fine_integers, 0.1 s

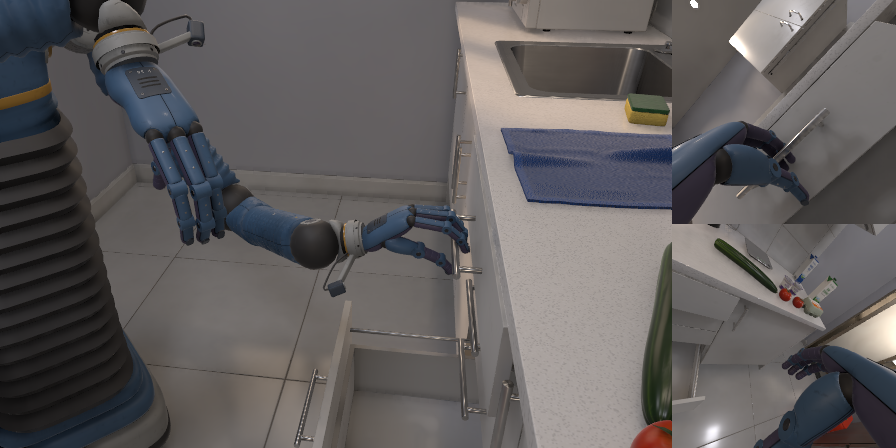R 808 130 995, 0 0 -100, 100 0 0, 116, tips 15 -27 139, 23 111 142, 6 111 142, -11 111 137. L 839 556 772, 64 65 -41, -29 -29 -91, 35, tips 15 -17 144, 23 -69 143, 6 -65 142, -10 -68 138. Camera 1364 -68 1293, -70 51 -50, 59 80 0
80792,12956,99525,-22210,-22217,55,11620,1502,-2702,13872,2305,11069,14224,606,11095,14215,-1056,11149,13747,83933,55592,77167,-18735,7723,-4967,3459,1460,-1742,14440,2322,-6874,14290,608,-6527,14207,-1039,-6832,13838

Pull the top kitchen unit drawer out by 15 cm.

80725,12845,99624,-22207,-22220,62,11620,1502,-2701,13873,2305,11069,14224,607,11094,14215,-1056,11148,13747,80461,51853,77311,-18604,7619,-4952,3065,1450,-1744,14436,2246,-6109,14098,677,-6568,14210,-1047,-6352,13574
